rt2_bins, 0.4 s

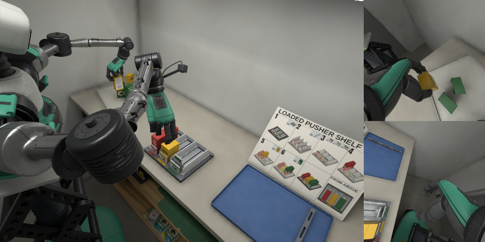R 404 -219 333, 5 16 -99, -5 -99 -16, 51, tips 15 14 124, 24 80 126, 6 80 125, -10 40 66, -22 39 60. L 420 512 200, 14 22 -96, 98 13 17, 45, tips 15 -17 124, 24 -77 125, 6 -77 125, -10 -42 56, -22 -42 51. Base. Camera 185 -695 772, 41 69 -60, 88 -47 6

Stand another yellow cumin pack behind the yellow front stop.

0 128 128 128 128 128 128 119 128 128 128 128 128 128 128 128 128 128 128 128 128 128 128 128 128 131 128 128 128 174 128 128 128 128 128 128 128 128 128 128 128 128 128 128 128 128 128 128
